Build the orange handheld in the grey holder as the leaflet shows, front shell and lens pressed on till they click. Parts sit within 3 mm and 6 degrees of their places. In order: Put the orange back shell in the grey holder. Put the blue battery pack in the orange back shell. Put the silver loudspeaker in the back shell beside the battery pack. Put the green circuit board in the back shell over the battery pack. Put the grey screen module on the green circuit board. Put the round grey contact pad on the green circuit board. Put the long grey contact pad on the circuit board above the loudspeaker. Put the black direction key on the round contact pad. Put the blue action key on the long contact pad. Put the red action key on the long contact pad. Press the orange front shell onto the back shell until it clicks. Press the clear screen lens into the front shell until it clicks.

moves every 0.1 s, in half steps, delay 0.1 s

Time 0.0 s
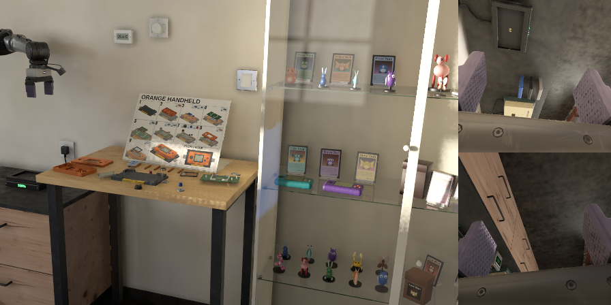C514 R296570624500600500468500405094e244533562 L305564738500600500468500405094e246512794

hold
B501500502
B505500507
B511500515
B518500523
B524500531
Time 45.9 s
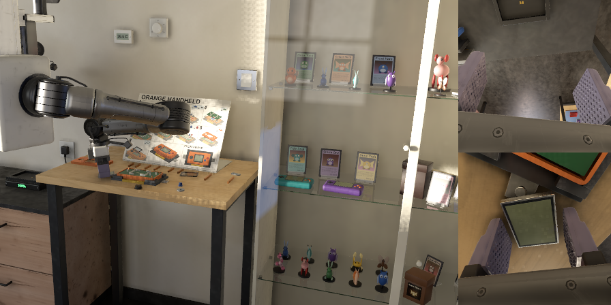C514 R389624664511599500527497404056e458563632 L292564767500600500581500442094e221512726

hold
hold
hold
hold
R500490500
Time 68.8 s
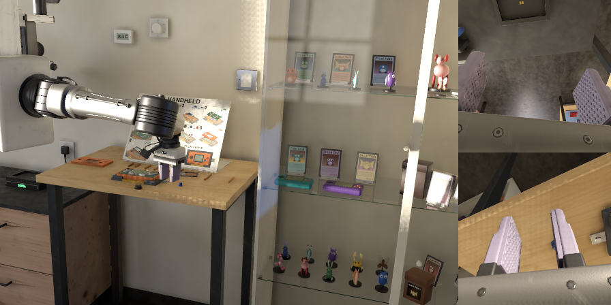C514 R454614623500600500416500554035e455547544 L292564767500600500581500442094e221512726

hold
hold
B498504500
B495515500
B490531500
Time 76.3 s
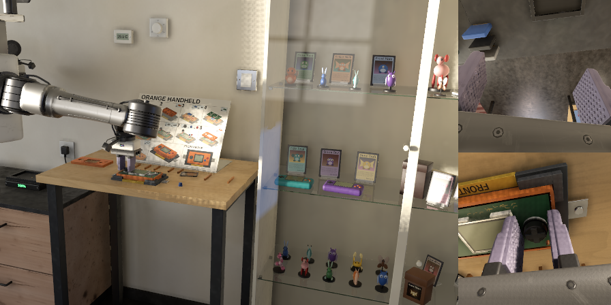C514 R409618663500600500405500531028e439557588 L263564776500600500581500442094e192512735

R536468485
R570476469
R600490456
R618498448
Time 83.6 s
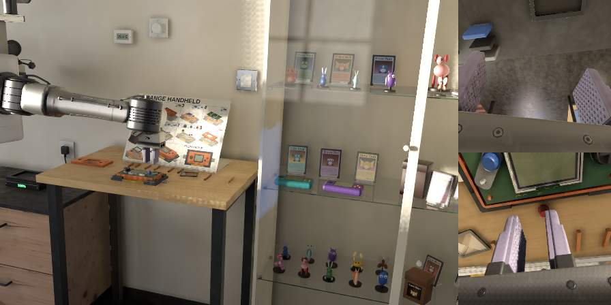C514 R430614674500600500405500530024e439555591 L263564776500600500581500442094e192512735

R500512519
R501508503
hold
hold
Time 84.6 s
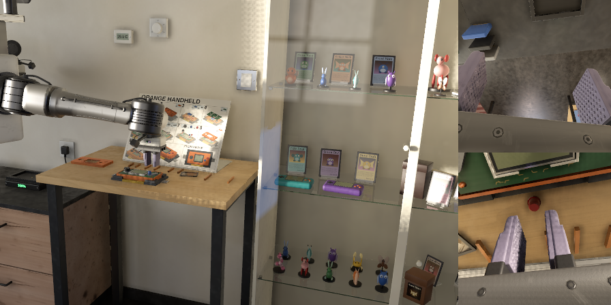C514 R431619678500600500405500531024e439558599 L263564776500600500581500442094e192512735

R500524500
R500514500
R500506500
hold
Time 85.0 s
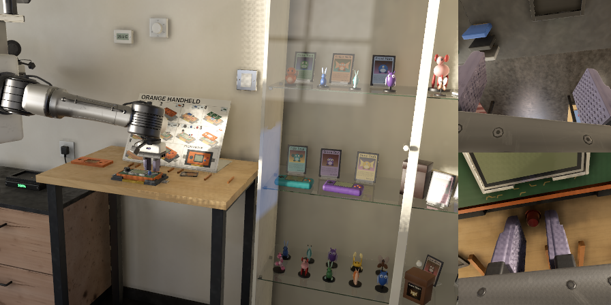C514 R430625678500600500405500531024e439560599 L263564776500600500581500442094e192512735

hold
R500500500501500498485
hold
hold
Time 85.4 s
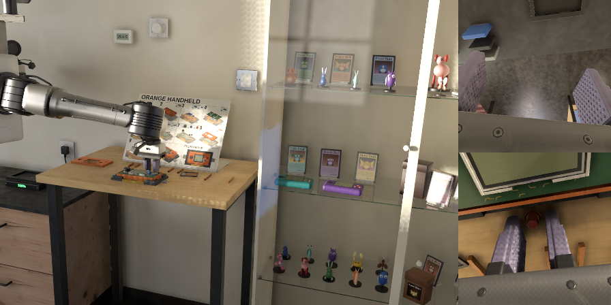C514 R430625678501600500405500531024e439560599 L263564776500600500581500442094e192512735

hold
hold
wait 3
R500492500
R500482500
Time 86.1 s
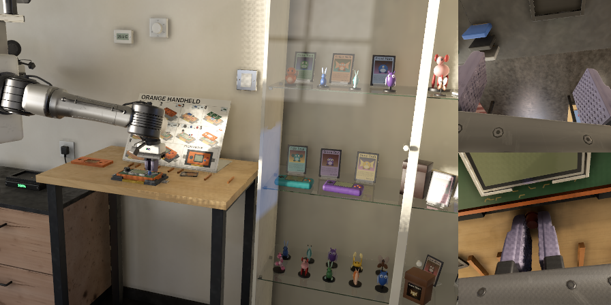C514 R430625678501600500405501531011e439560599 L263564776500600500581500442094e192512735

R500460500
R502442497499502502500e504472491
R510442480500508500500e503468473
R519456460500516500500
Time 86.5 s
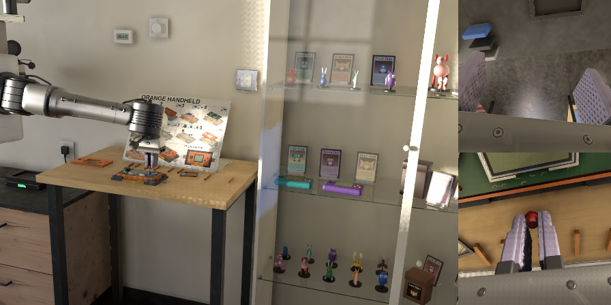C514 R430618678500600500405500532011e439557598 L263564776500600500581500442094e192512735

R529478433499526502500
R536494419499532502500
R531512430500528500500
R521522454500518500500
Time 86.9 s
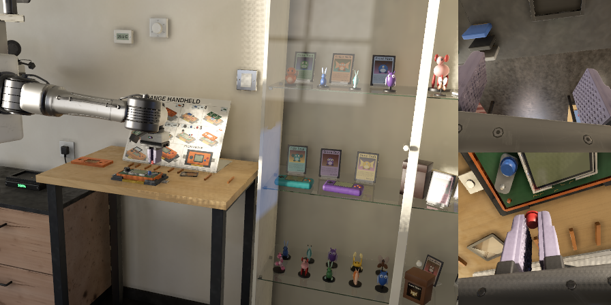C514 R435612668500600500410500544011e439553585 L263564776500600500581500442094e192512735

R509522479500508500500
R503512495
R500506500
hold
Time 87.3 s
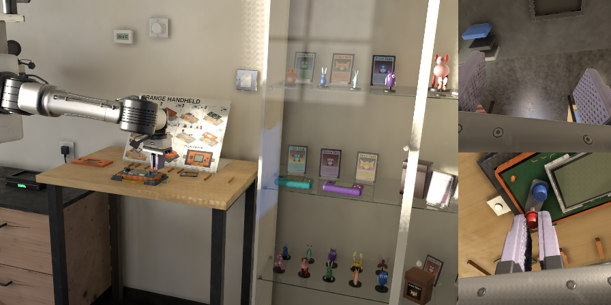C514 R439616660500600500416500554011e437553580 L263564776500600500581500442094e192512735

hold
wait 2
R500504500
R500508500
R500510500
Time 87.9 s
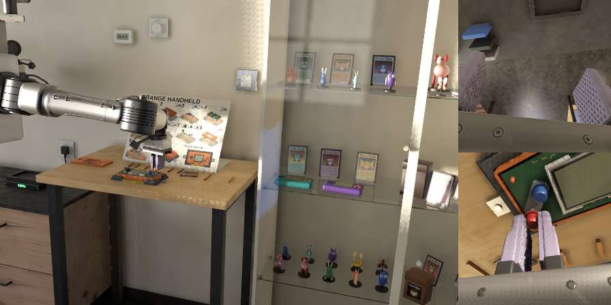C514 R439616660500600500416500554011e437554580 L263564776500600500581500442094e192512735

R500508500
R500508500
R500508500
R500506500
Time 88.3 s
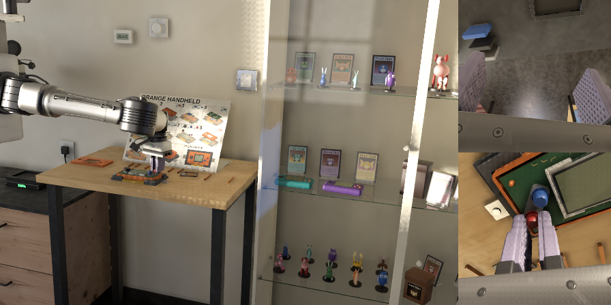C514 R438618660500600500416500554011e437554580 L263564776500600500581500442094e192512735

hold
hold
R500500500500500500506
hold
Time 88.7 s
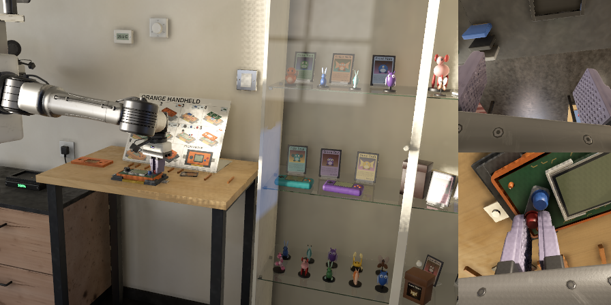C514 R438619660500600500416500554011e437555580 L263564776500600500581500442094e192512735

hold
hold
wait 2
R500492500
R497482501500498500540
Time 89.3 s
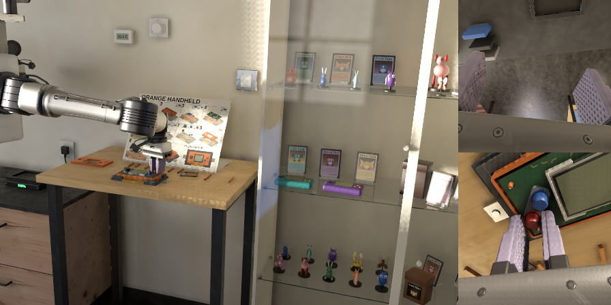C514 R438619660500600500416500554017e437555580 L263564776500600500581500442094e192512735

R483472511500488500540
R462468525500474500540
R429478547500450500540
R402492563500430500540e510508576
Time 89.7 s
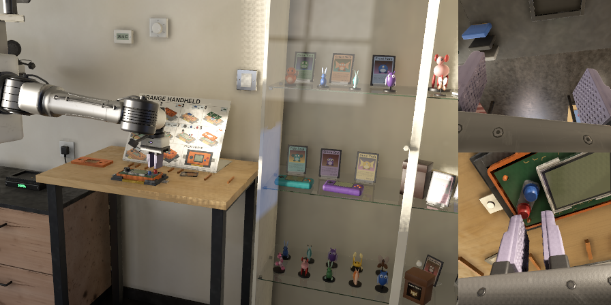C514 R436615661500600500413500549017e438554582 L263564775500600500581500442094e192512735

R387498575500420500540e510510595
R386498576500418500540e505512606
R386500574500418500540e498512613
R386502574500418500538e490508622
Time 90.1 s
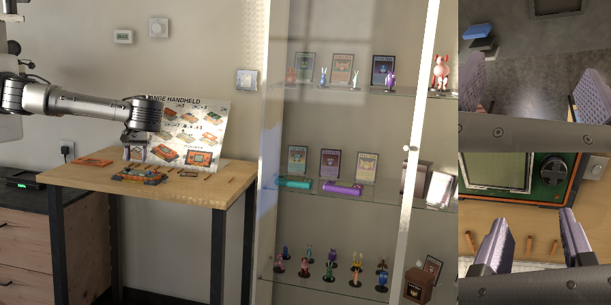C514 R413612677500600500400500494054e440556600 L263564776500600500581500442094e192512735

R386500574500418500500e482510624
R387500575500418500500e470514626
R384500575500418500500e463508626
R387504575499420502500
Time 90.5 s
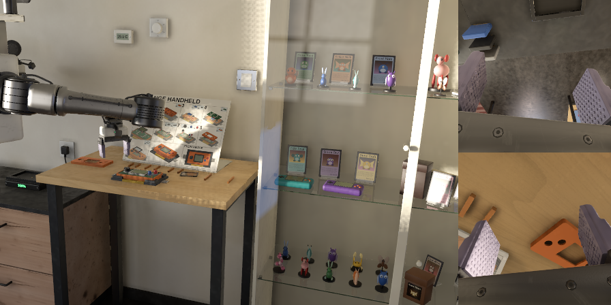C514 R390613692501600500421501439090e436558625 L263564776500600500581500442094e192512735

R400514566499426502500
R417524554502440501500
R449524531502462501500
R477516514502484501500
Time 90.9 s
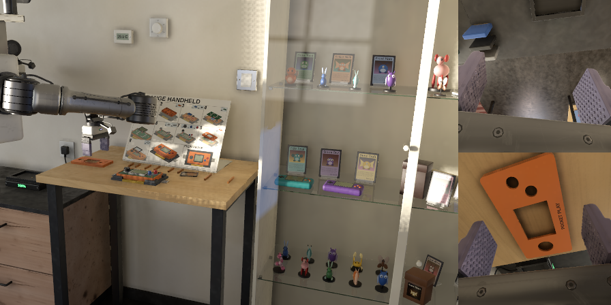C514 R369615706500600500462500408092e426560648 L263564776500600500581500442094e192512735

R495508504500496500500
R500504500
hold
hold
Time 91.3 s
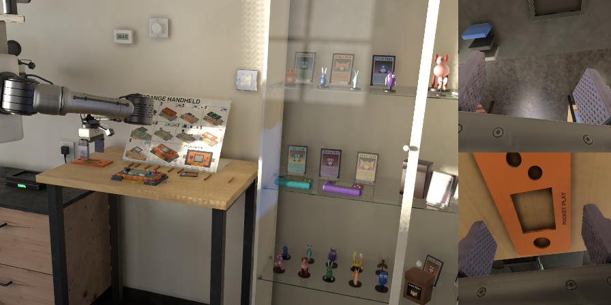C514 R366617708500600500469500405092e424562651 L263564776500600500581500442094e192512735

hold
hold
R500516500
R497530501
R497536501
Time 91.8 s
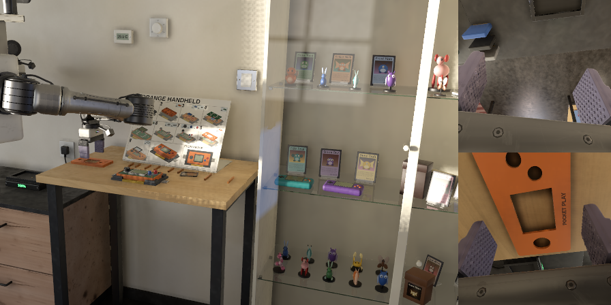C514 R366618708500600500469500405092e424562651 L263564776500600500581500442094e192512735

R499530502
R500522500
R500512500
R500504500
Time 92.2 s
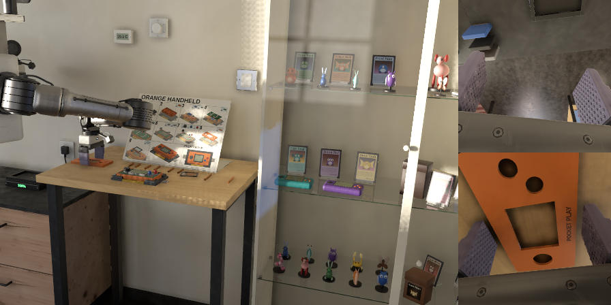C514 R365625708500600500469500405092e423566651 L263564776500600500581500442094e192512735

hold
R500500500500500500479
hold
hold
hold
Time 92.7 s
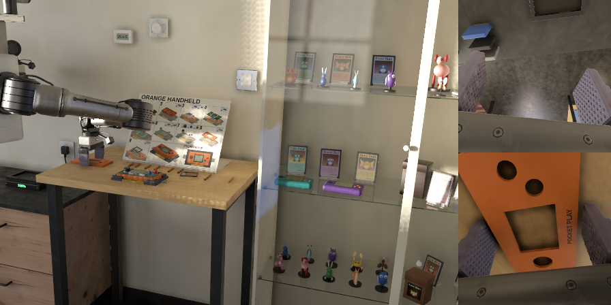C514 R365626708500600500469500405092e423566651 L263564776500600500581500442094e192512735

hold
hold
hold
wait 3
R502490497
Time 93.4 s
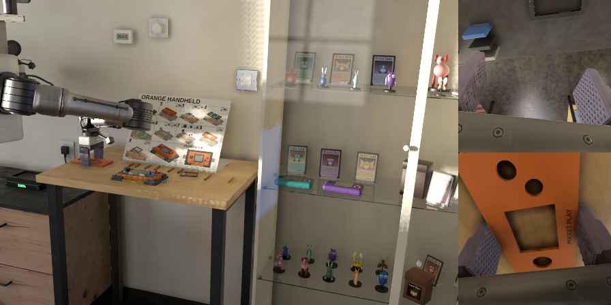C514 R365626708500600500469500405079e423566651 L263564776500600500581500442094e192512735

R510476492
R534452474
R562436452
R587442428
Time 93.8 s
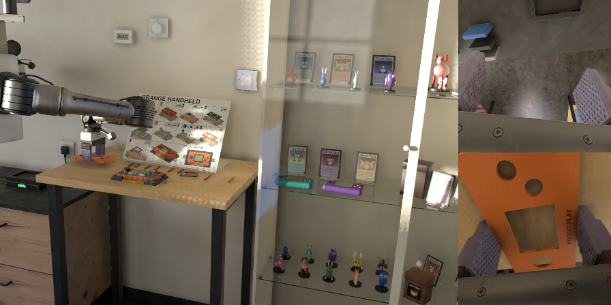C514 R370619704500600500469501405079e425563648 L263564776500600500581500442094e192512735

R600464415e557460379
R605484411
R607496412
R608500410
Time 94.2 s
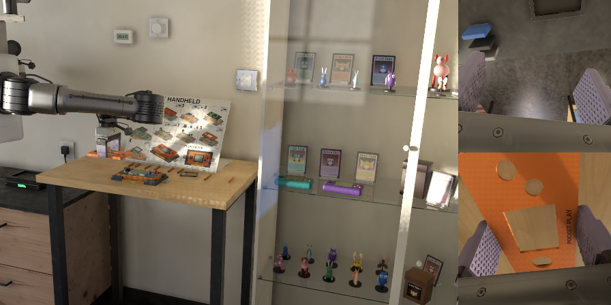C514 R387612689500600501469501405079e437555625 L263564776500600500581500442094e192512735

R605500411
R605502411
R599504417
R579512434
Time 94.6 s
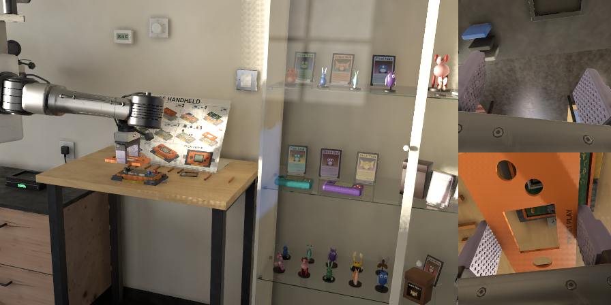C514 R412612668500600500469500405079e440553596 L263564776500600500581500442094e192512735

R555520455
R529520478
R509514494
R500508500
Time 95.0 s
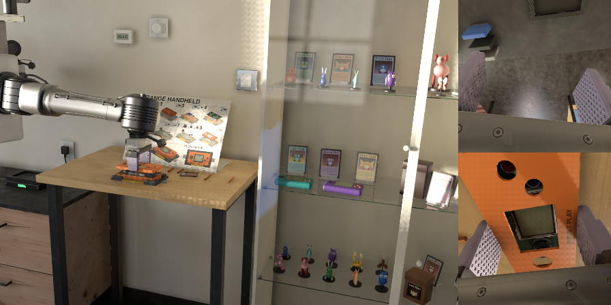C514 R422615660500600500469500405079e438552582 L263564776500600500581500442094e192512735

hold
hold
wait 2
R502504501
R502508501e502494501
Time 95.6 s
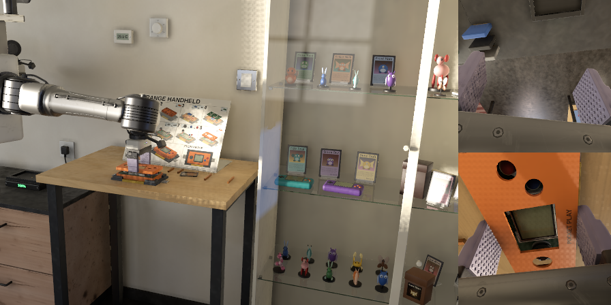C514 R422616660500600500469500405079e438553582 L263564776500600500581500442094e192512735

R500508500
R499508502
R500510500
R500510500
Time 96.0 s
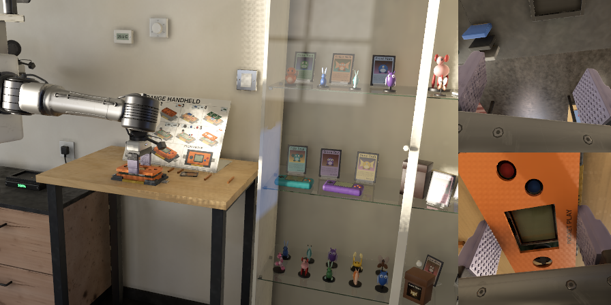C514 R422618660500600500469500405079e438552582 L263564776500600500581500442094e192512735

R500508500
R500508500
hold
hold
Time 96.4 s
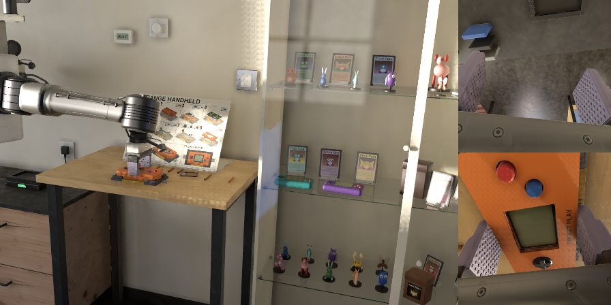C514 R422619660500600500469500405079e438553583 L263564776500600500581500442094e192512735

R500510500
R500516500
R498520499
R498524499
R498528499
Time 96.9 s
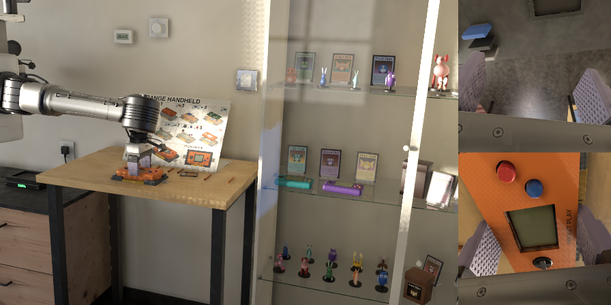C514 R422620660500600500469500405079e438553583 L263564776500600500581500442094e192512735

R498528499
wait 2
R498518499
R498510499
R498504499
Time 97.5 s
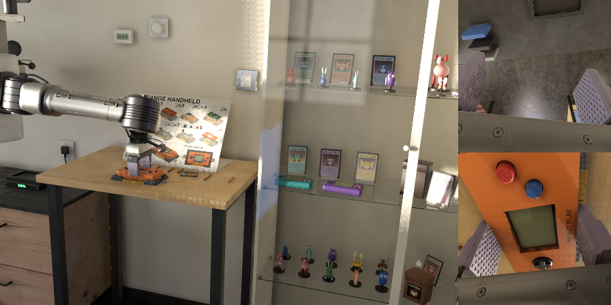C514 R422620660500600500469500405079e438553583 L263564776500600500581500442094e192512735

R498500499500500500511
hold
hold
R500500500
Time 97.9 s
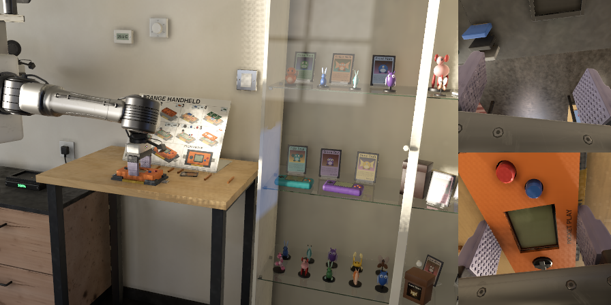C514 R422620660500600500469500405079e438553583 L263564776500600500581500442094e192512735

hold
hold
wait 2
R500494500
R502484501500500500474
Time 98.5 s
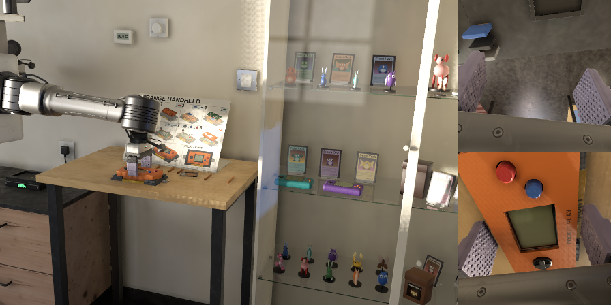C514 R422620660500600500469500405090e438553583 L263564776500600500581500442094e192512735

R509472504500498500500
R522464507500496500500
R552472519500492500500
R583484530500488500500
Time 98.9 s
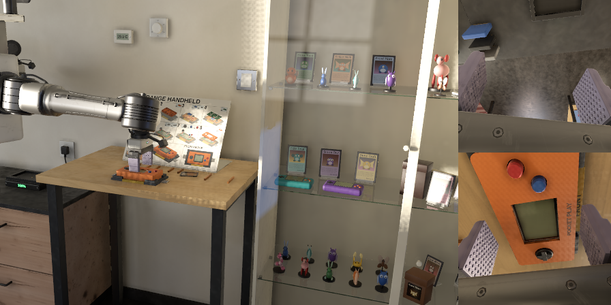C514 R424615661500600500470500405084e438551582 L263564776500600500581500442094e192512735

R604496539500486500500
R613498540500484500500
R614502541500482500500e506500549
R613508540501482498500e506498557
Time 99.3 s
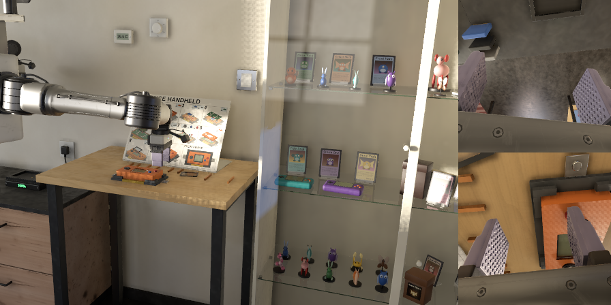C514 R441613667500600500478500402064e439551588 L263564776500600500581500442094e192512735

R599518535501486498500
R575524527501490498500
R543522514501494498500
R519518508
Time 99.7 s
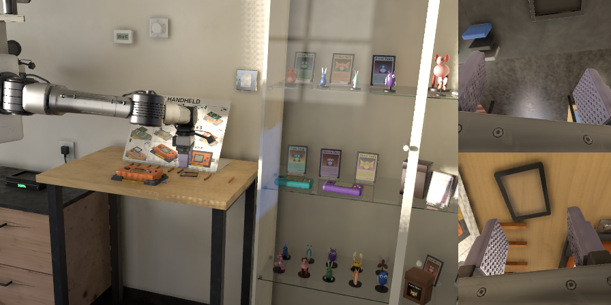C514 R464615675499600500490500401064e440552599 L263564776500600500581500442094e192512735

hold
hold
hold
hold
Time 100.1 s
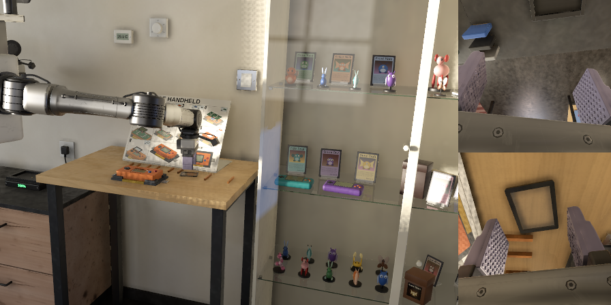C514 R466618676500600501491501400064e440553601 L263564776500600500581500442094e192512735

hold
R500516500498498499500
R500530500
R499536502
R500530500
